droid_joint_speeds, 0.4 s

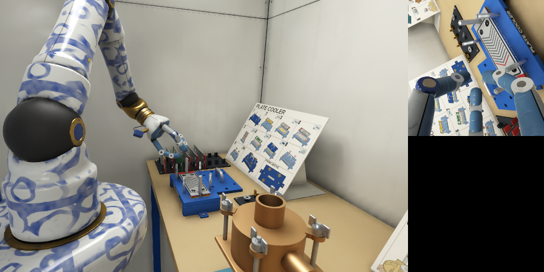R joints -55 33 0 114 -53 70 3, 414 170 998, 44 -68 -59, 22 72 -66, 20, tips 0 -18 147, 16 10 147, -16 9 147. Torso joints 576. Base. Camera 53 -462 1232, 56 79 -25, 82 -57 2

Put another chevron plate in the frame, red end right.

[0.28, 0.18, -0.03, -0.86, 0.82, 0.10, 0.42, 0.85, 0.000, 0.000, 0.000, 0.000, 0.000, 0.000, 0.000, 0.000, 0.000, 0.000, 0.000, 0.000, 0.000]
